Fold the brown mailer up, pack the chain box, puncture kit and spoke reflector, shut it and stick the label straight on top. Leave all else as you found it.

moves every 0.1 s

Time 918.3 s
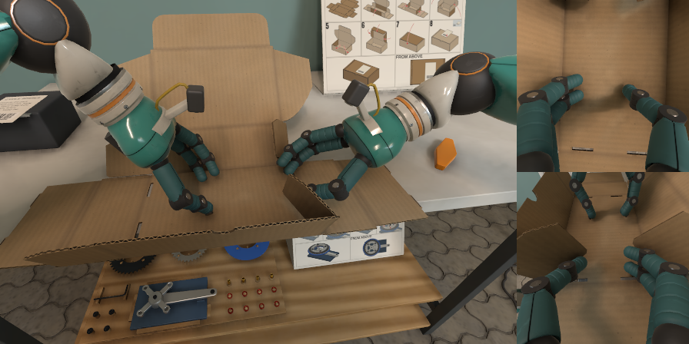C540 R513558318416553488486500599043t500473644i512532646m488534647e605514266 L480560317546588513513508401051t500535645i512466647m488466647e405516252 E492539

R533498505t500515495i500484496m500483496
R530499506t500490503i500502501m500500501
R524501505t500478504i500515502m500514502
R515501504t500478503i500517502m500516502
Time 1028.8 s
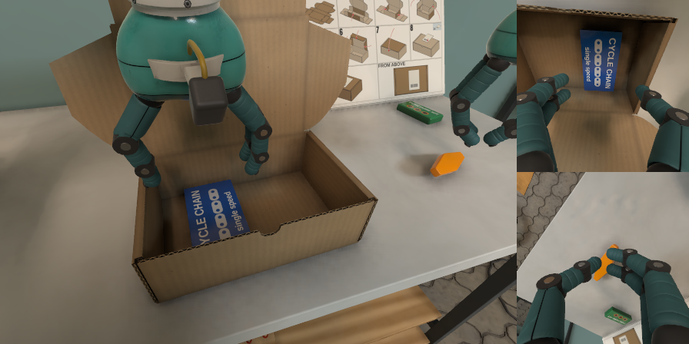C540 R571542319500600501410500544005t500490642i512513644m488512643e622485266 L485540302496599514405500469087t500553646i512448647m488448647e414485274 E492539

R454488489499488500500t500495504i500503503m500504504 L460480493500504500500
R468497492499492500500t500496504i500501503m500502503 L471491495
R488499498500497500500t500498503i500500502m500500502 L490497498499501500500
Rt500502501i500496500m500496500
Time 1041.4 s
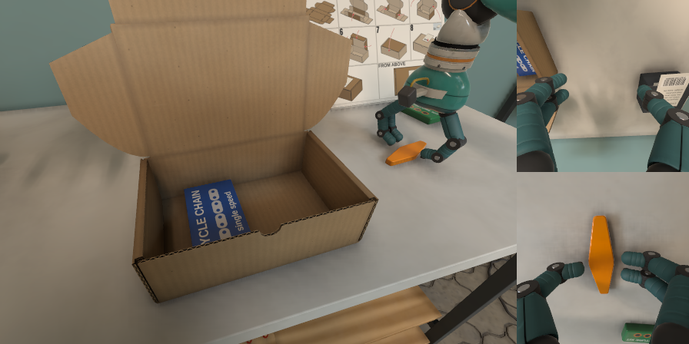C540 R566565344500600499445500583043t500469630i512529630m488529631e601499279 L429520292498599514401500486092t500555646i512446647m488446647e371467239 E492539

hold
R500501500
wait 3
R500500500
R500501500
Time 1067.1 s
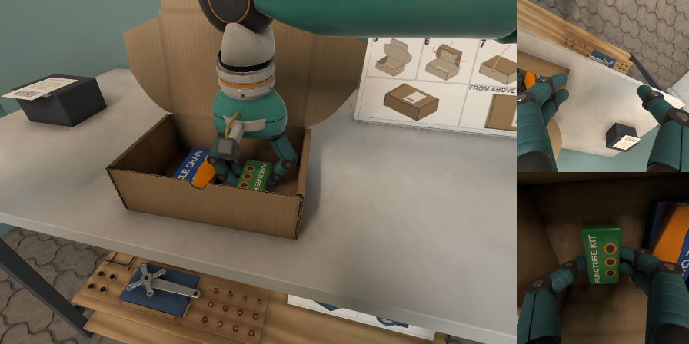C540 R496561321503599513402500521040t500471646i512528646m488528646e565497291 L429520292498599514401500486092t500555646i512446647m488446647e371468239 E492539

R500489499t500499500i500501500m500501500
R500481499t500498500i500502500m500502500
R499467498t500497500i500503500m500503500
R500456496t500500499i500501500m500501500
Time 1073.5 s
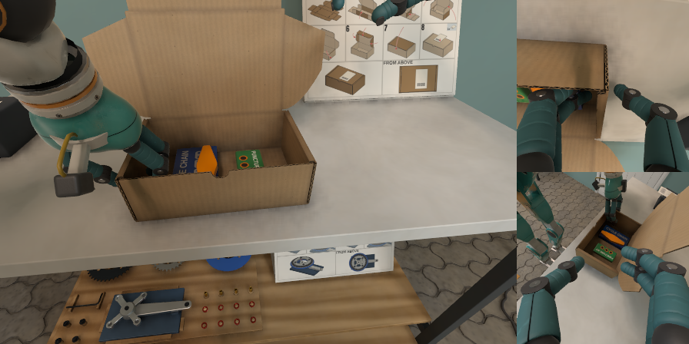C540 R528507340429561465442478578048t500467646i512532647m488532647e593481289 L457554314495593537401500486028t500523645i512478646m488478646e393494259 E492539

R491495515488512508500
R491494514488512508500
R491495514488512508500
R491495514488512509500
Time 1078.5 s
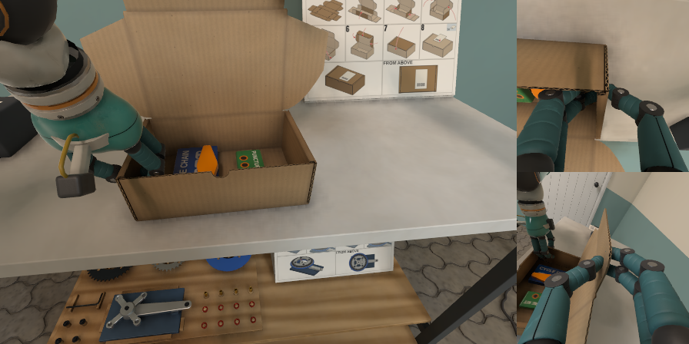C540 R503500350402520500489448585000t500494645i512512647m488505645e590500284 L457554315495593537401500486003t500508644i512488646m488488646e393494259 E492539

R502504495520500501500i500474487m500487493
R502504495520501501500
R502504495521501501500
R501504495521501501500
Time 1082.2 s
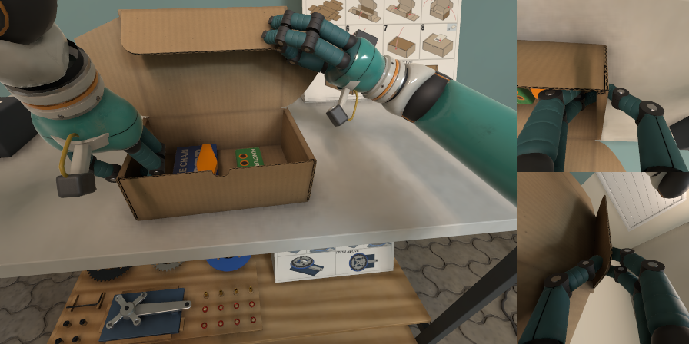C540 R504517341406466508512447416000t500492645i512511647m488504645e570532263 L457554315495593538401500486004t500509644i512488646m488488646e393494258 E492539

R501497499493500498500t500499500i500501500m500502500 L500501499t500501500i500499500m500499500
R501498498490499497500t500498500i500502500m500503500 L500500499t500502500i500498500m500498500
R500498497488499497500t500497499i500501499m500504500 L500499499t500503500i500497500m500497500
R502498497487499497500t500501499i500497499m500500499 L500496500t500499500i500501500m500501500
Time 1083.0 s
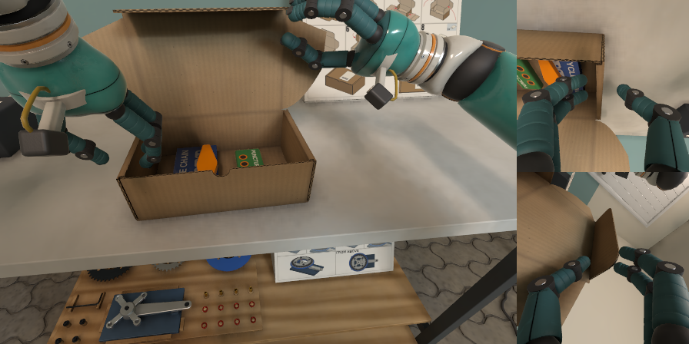C540 R511514340403479513508423437034t500474646i512529647m488522647e580532260 L457544314496593537401501487038t500527645i512472646m488472647e392489259 E492539

R527497503510495488500i500512499 L484461502497511498500t500508500i500494500
R517498502511495486500i500500501m500506500e521480515 L479471502496515497500
R510497502511495485500i500495501 L476478503496517496500
R509498501511495485500i500495501 L477480504496518495500
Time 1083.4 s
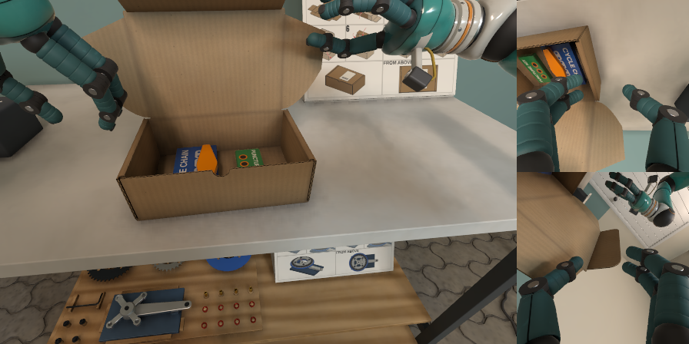C540 R520513341400500503498434425053t500465646i512537646m488534647e589524266 L447529315508595531401505510052t500535645i512466646m488466646e383479254 E492539

R509497501511495484500 L477481503495518495500
R509498501511495484500i500498500 L477481503495518496500
R509498501511494485500i500499500 L477482504497518496500
R509498501511494485500 L479483505498518496500t500499500
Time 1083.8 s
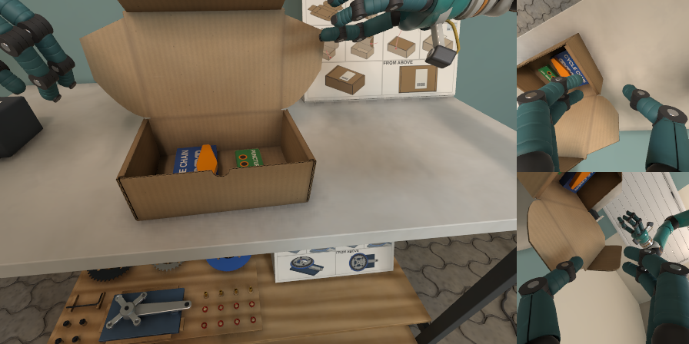C540 R524513341403522497491449414053t500465646i512535646m488534647e594516271 L438521317522595522407513535052t500535645i512466646m488466646e377473248 E492539

R508498502511495485500 L483484507500518496500t500496500i500503500m500503500
R508498501511495485500 L487485510502518496500t500500501i500500501m500501500
R509498500511495484500 L492489512505517496500t500501500i500501500
R509497501511495484500 L496492514508517496500t500501500e500499499
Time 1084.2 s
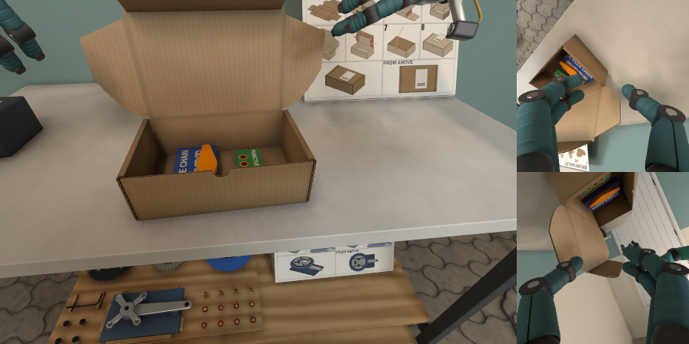C540 R527513342411545495488467406053t500465646i512535646m488534647e598508275 L433515321533592520421516559050t500534646i512467647m488467647e375472246 E492539

R508498501511495485500 L498493515509516496500
R507497501511495485500 L498493515509516496500
R508499500510495485500 L499494515509516496500i500499500
R508498501511495485500t500501500m500499500 L499493516510515496500
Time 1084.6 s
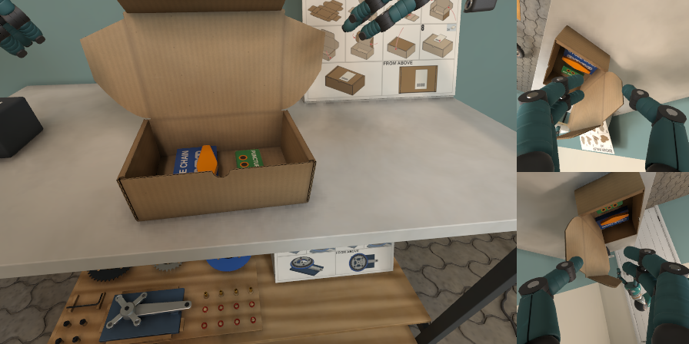C540 R531513342423564498490485402053t500465646i512535646m488534647e600501277 L433512328543587523438511578050t500534646i512467646m488467647e376473247 E492539

R507497503511495485500i500498500 L500493516510515495500
R503497506510495485500t500504500i500496500m500496500 L501494516510515495500t500496500i500504500m500504500
R493497519508496488500t500505500i500495500m500495500 L503499517510515496500t500495500i500505500m500505500
R482500529505498493500t500509500i500492500m500491500 L507506518509515496500t500491500i500508500m500509500
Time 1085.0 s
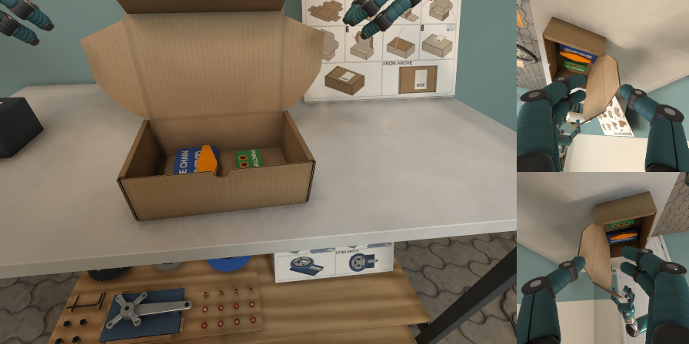C540 R530512348437578503495500400045t500469646i512531647m488530647e599494282 L434511335554580524457502590043t500531646i512471646m488471647e379476250 E492539

R474514523502499497500t500503500i500498500m500498500 L515518516505510498500t500497500i500502500m500502500
R472527511t500511497i500491498m500491498 L521528513503504499500t500488497i500508498m500508498
R477528503t500505500i500495500m500495500 L520526509t500495500i500505500m500505500
R484520501t500499500 L514519505
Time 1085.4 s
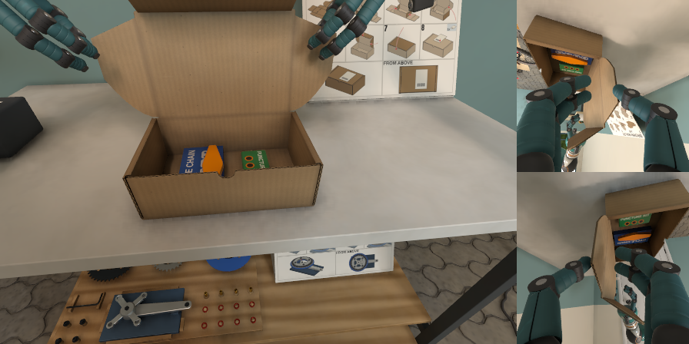C540 R520522352438579503496501400028t500478645i512524646m488523646e589495286 L442520340557579523463499593027t500522645i512477646m488478646e385483255 E492539

R492510500t500498501i500500501m500501501 L508509502t500499500m500501500
Rt500510497i500494498m500493498 L503504501t500488496i500508498m500508498
Rt500502500i500498500m500499500 Lt500501500i500501500m500500501
Rt500504499i500496499m500495499 Lt500500502i500502501m500502501
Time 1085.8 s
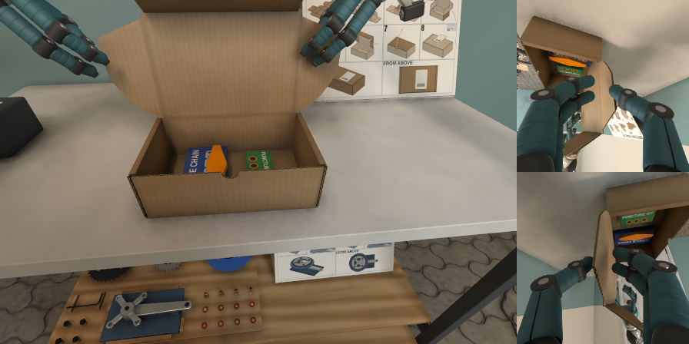C540 R519523352438578503496501400023t500480644i512521646m488520646e588497286 L443522341557579524463499593020t500518644i512481646m488481646e386484256 E492539

Rt500499502i500499501m500499501 Lt500500502i500502501m500503501
Rt500502501i500497501m500496501 Li500504500m500505500
Rt500503501i500497501m500496501 Lt500495500i500505500m500505500
Rt500504500i500496500m500495500 Lt500495500i500505500m500505500
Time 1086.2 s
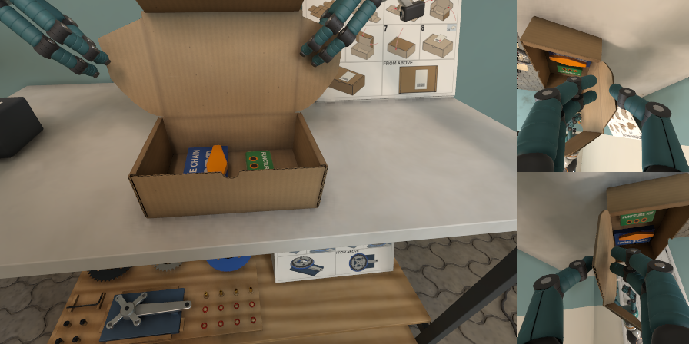C540 R519523352438578503496501400019t500482645i512518647m488517647e588497286 L443522341557579524463499593015t500517645i512484646m488485647e386484256 E492539

Rt500505500i500495500m500494500 Lt500495500i500504500m500505500
Rt500505500i500495500m500494500 Lt500495500i500505500m500505500
Rt500504500i500495500m500494500 Lt500495500i500505500m500505500
Rt500505500i500495500m500499499 Lt500501500i500505500m500505500
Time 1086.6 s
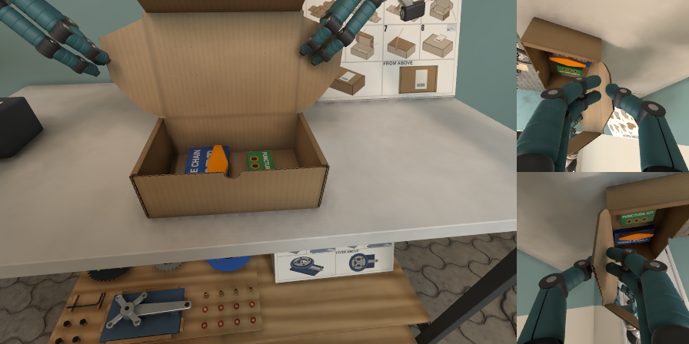C540 R519523352438578503496501400006t500488645i512512647m488510647e588497286 L443522341557579524463499593004t500512646i512490647m488491647e386484256 E492539

Rt500505500i500495500 Lt500502500i500505500m500505500
Rt500505500i500495500 Li500505500m500504500
Rt500504500i500495500m500501500 L500500500t500492497i500503498m500504498
Rt500508496i500493497m500493498 Lt500482493i500509495m500510495
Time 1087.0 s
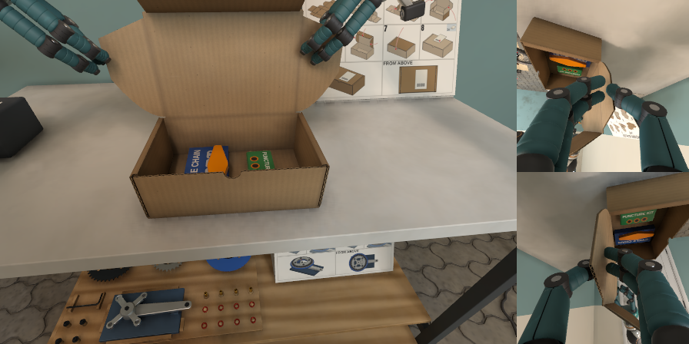C540 R519523352438578503496501400001t500492646i512509648m488511646e588497286 L443522341557579524463499593000t500511645i512496645m488497646e386484256 E492539

Rt500517490i500486492m500486494 Lt500474487i500515492m500515491
Rt500523485i500480489m500480491 Lt500478487i500514492m500515491
Rm500482491 Lt500485491i500509495m500510494
Rt500523486i500480490m500482492 Lt500484491i500509495m500512494
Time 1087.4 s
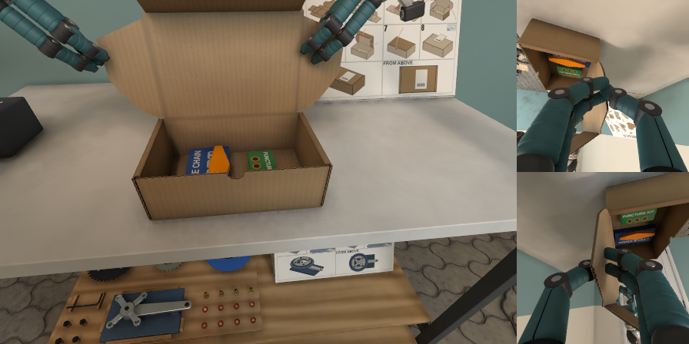C540 R519523352438578503496501400000t500494644i512508646m488508646e588497286 L443522341557579524463499593000t500505643i512500644m488498645e386484256 E492539

Lt500482490i500511495m500514493
Lt500480488i500512493m500516491
hold
Li500513493
hold
R499500501
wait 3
Rt500512494i500490495m500491496 Lt500490495i500506497m500509496
Rt500501500i500499500m500499500 Lt500499500i500501500m500501500
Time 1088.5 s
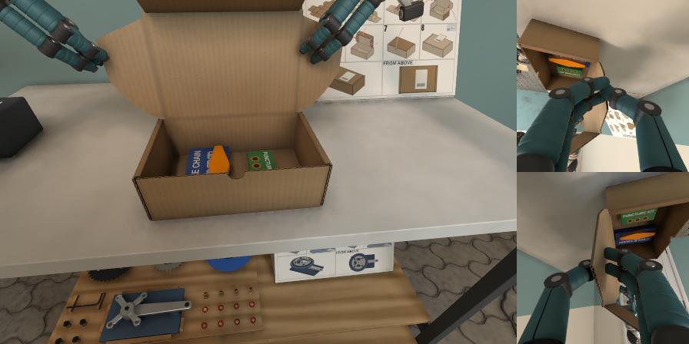C540 R519523353438578503496501400000t500494645i512508646m488508646e587497286 L443522341557579524463499593000t500505643i512500643m488498645e386484256 E492539

Rt500499500i500501500m500501500 Lt500501500i500499500m500498500
R500500499t500498500i500503500m500503500 Lt500506500i500493500m500493500
Rt500497499i500504500m500504500 Lt500515501i500485501m500484501
Rt500491499i500508500m500509500 Lt500515501i500483502m500484502
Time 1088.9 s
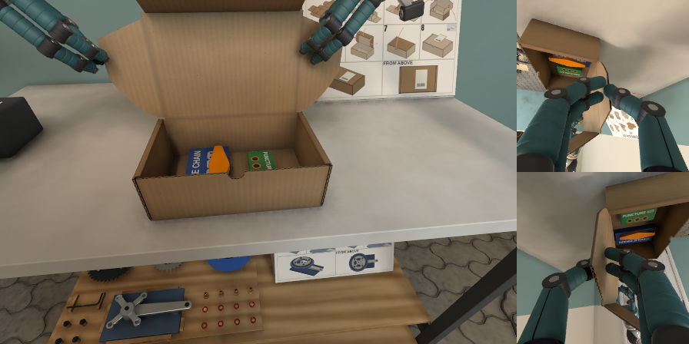C540 R519523352438578503496501400004t500490645i512511646m488511646e587497286 L443522341557579524463499593003t500512644i512493644m488491645e386484256 E492539

Rt500487500i500510500m500510500 Lt500513501i500487502
Lt500505501i500492502m500494501
Rt500495501
Lt500499500i500498500
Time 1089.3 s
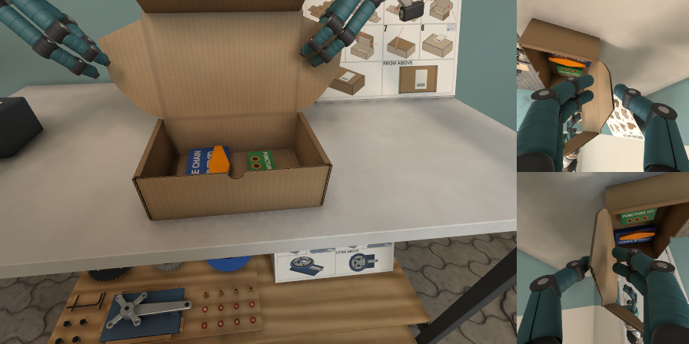C540 R519523352438578503496501400026t500478645i512520646m488521646e588497286 L443522341557579524463499593026t500523646i512480647m488480647e386484256 E492539

Lm500499500
Rm500500501
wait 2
R503500500499502499500 L503500501499499500500
R509500499497505499500 L509500503497497499500
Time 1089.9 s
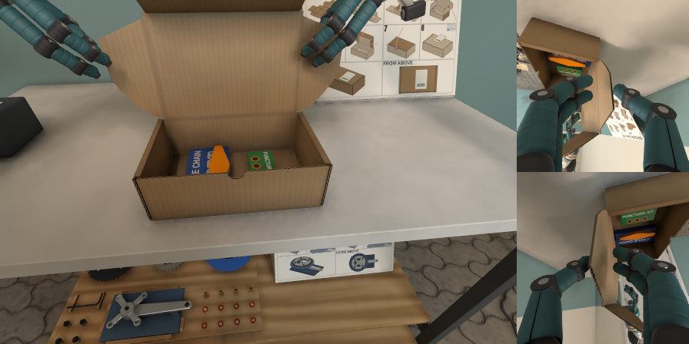C540 R519523352439579504494500400026t500478646i512521646m488521647e588497286 L444522341557579523462500593026t500522645i512479646m488479647e387484256 E492539

R513501498496507500500 L513500505495495499500
R514501498495508500500 L514501505495495499500e508496510
R511500499496506500500 L511500504496497499500
R505500500498503500500
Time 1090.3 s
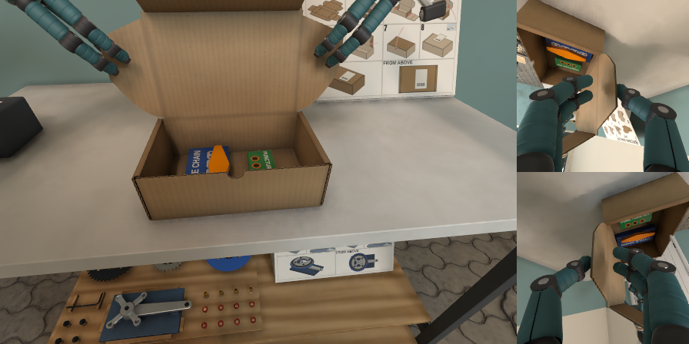C540 R524524352439579505484494401026t500478646i512521646m488521647e591497284 L449522342557579521457506590026t500522645i512479646m488479647e390483260 E492539

L501500500500499500500
L499500500
Rt500505500i500495500m500494500 Lt500495500i500504500m500505500
hold
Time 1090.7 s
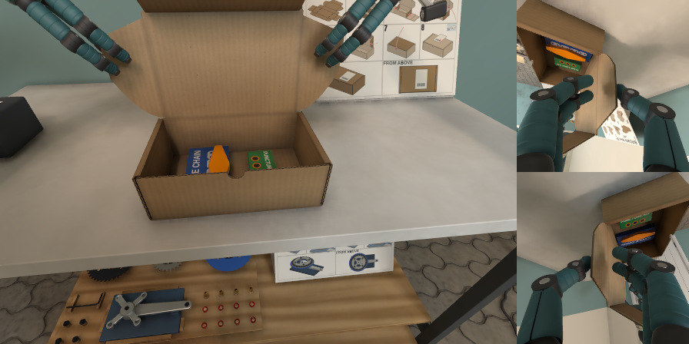C540 R525523352439579505484494402024t500479646i512520646m488520647e592497284 L449522343557579522456507590024t500521645i512480646m488480647e390483260 E492539

Rt500505500i500495500m500494500 Lt500495500i500504500m500505500
Rt500505500i500495500m500494500 Lt500495500i500504500m500505500
Rt500505500i500495500m500494500 Lt500501500i500504500m500505500
Rt500505500i500495500m500494500 Lt500502500i500504500m500505500
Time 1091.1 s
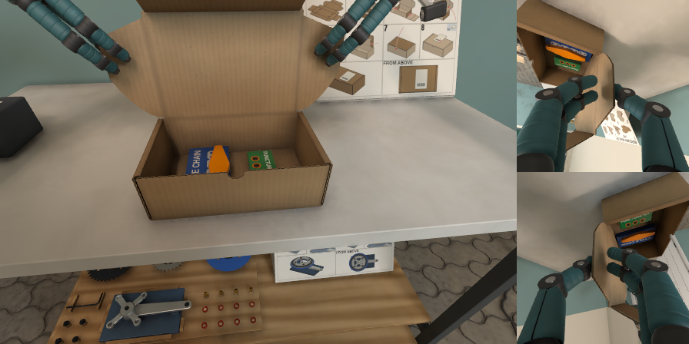C540 R524523352439579505484494402009t500487646i512513647m488512647e592497284 L449522343557579522456506590014t500517646i512485646m488487647e390483260 E492539

Rt500505500i500495500m500494500 Li500504500m500505500
Rt500501500i500495500m500494500 Li500504500m500505500
Ri500495500m500498499 Li500504500m500506500
Ri500495500 Li500504500m500505500
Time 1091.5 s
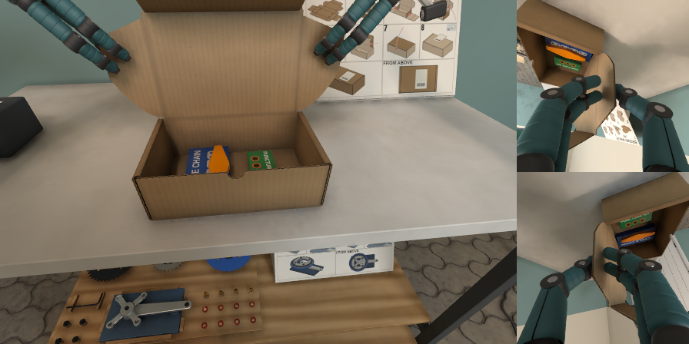C540 R524523352439579505484494402004t500487646i512508647m488508648e592497284 L449522343557579522457506590011t500519646i512489646m488492647e390483260 E492539

Rt500508497i500497498m500494497 Li500505500m500504500
Rt500518492i500491495m500486495 Li500505500
Rt500525486i500485491m500480490 Lt500499500i500501500
Rt500525485i500484491m500478489 Lt500488496i500506497m500509496
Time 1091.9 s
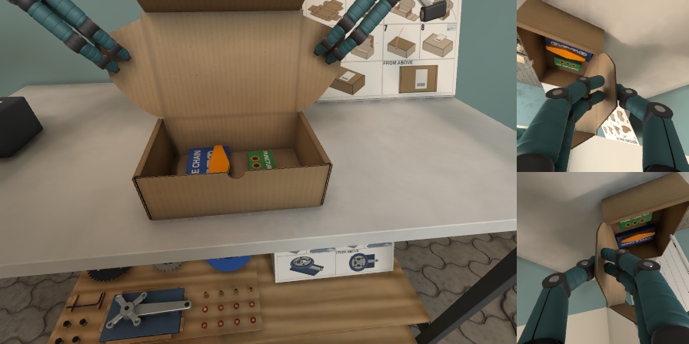C540 R524524352439579505484494401000t500491645i512504645m488507647e592497284 L449522343557579522457506590007t500519646i512494646m488496647e390483260 E492539

Lt500479491i500513493m500516492
R501499500t500524486m500478489 Lt500475487i500517490m500520488
Li500512493m500522487
Lt500478489i500512494m500523487
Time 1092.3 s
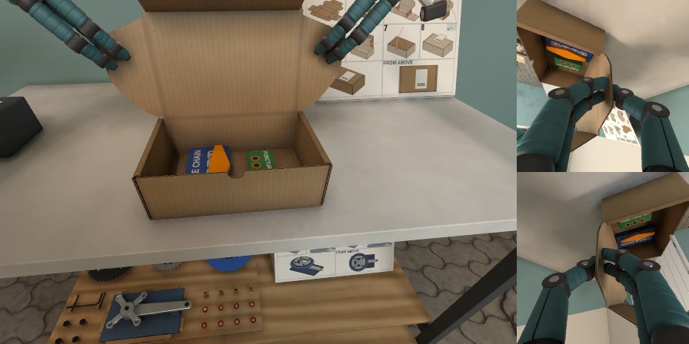C540 R524523352439579505484494401000t500491645i512504645m488506647e592497284 L449522343557579522457506590000t500513644i512500643m488497646e390483260 E492539

Lm500522488
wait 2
R501500496502507500500 L501500496502493500500
R501500492504514501500e521511484 L502501492504487500500
R501500488504518502500e524513481 L503501489505483500500
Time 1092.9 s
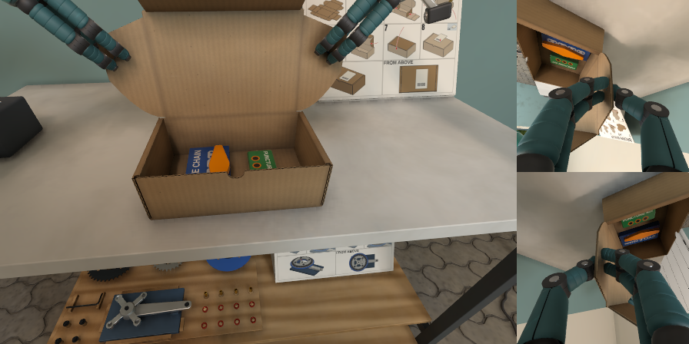C540 R525523350440579513474496403000t500491645i512504645m488507647e596499281 L450522341555578529449504586000t500513644i512500643m488497646e386484256 E492539

R500500488504519502500 L504501489505482499500
R500500489504519502500 L504501490504482499500
R499500490504519502500 L504502491503482499500m500523487
R498500491503520502500 L505502492502481499500
